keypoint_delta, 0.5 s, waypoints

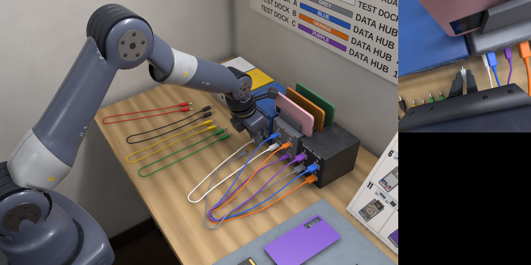R 95 734 799, 26 95 15, 50 0 -87, 11. Camera 771, -6 66 75, 100 9 0

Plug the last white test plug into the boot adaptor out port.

R504501503505500490494500508
